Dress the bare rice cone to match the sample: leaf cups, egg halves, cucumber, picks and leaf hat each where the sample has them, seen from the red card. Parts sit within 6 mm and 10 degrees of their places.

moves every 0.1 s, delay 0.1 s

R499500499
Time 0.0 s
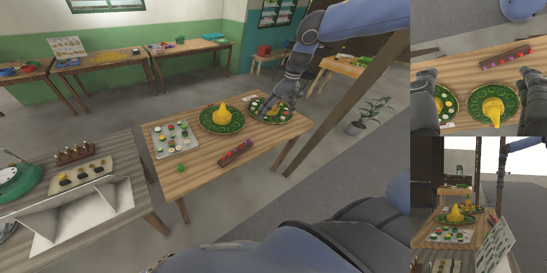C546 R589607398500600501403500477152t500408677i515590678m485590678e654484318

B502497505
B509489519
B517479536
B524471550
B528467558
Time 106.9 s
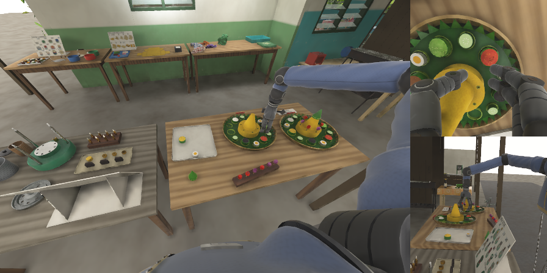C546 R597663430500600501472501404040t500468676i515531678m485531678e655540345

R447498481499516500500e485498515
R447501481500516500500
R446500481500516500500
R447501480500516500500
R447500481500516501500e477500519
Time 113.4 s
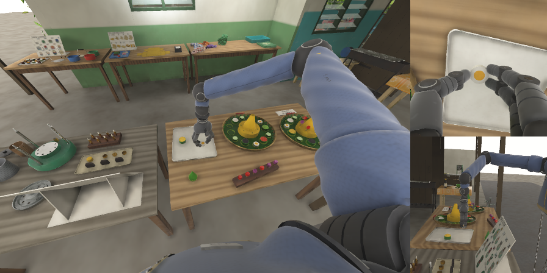C546 R497671407500600500405500469028t500473676i515524678m485524678e591540383

R535499539501484500500e516492494
R535500539501483500500
R535500538501484500500
R535499539501484500500
R535500539501484499500e504495498
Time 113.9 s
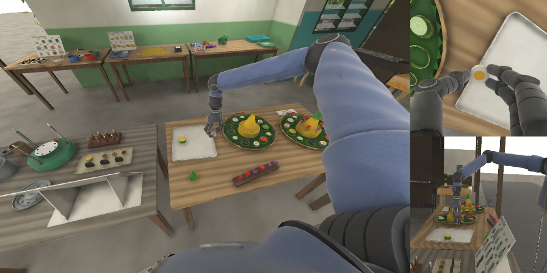C546 R516671428499600500418499442028t500473676i515524678m485524678e600537380

R535500539501484499500e501494499
R535500538500484500500e502498499
R534502538501484500500e504512500
R534504538501484500500e502514501
R532507535501484500500e499514502
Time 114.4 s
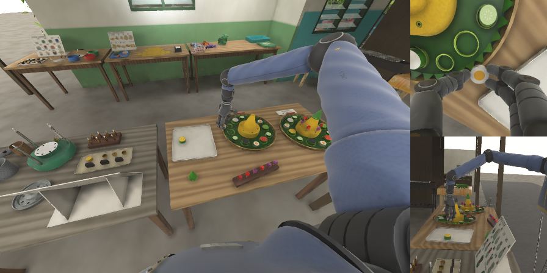C546 R535671449499600499439499421028t500473676i515524678m485524678e602537379

R527508530501484499500e496516503
R518512519501487499500e495515503
R510512511501490500500e497512502
R504507504e498506501
hold
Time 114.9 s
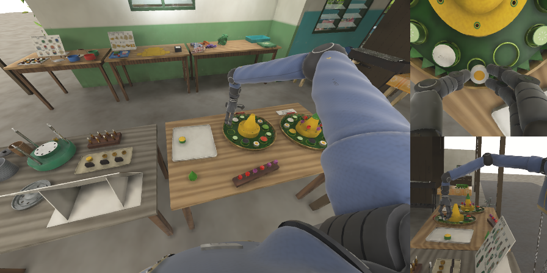C546 R547676463499600499461499408028t500473676i515524678m485524678e601544380

R499499499501500499500
hold
R499501499
R499504500
R499507500
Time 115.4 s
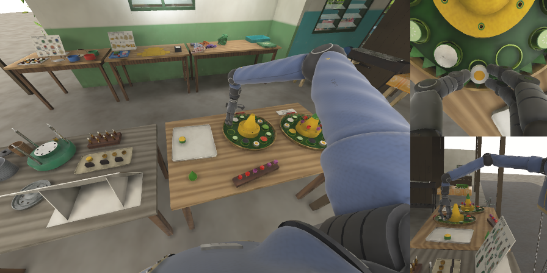C546 R548676464500600500462500407028t500473676i515524678m485524678e601544380

R499511500
R500513500t500508498i500495499m500494498
R500510499t500503499i500498499m500498499
R500505499t500499500i500501500m500501500
Rt500498500i500502500m500502500
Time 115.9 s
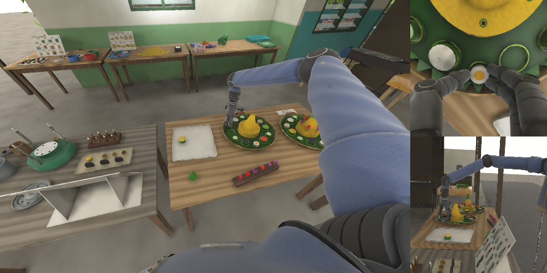C546 R548682464500600500462500407029t500473676i515525678m485524678e599547381

Rt500497500i500503500m500503500
Rt500496500i500504500m500503500
Rm500503500
R499498498t500499500i500503500m500504500
R499491498
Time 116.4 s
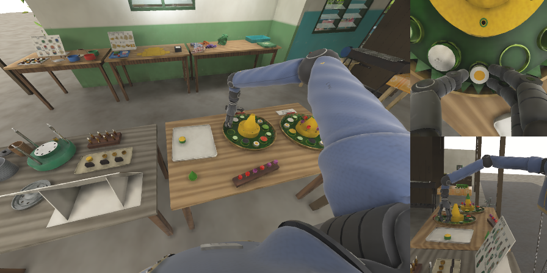C546 R548682464500600500462500407037t500468676i515529678m485528678e599547381

R498482498t500496500i500505500m500505500
R490475495t500492500i500508500m500508500
R479472490
R465476484
R455484479e486491504
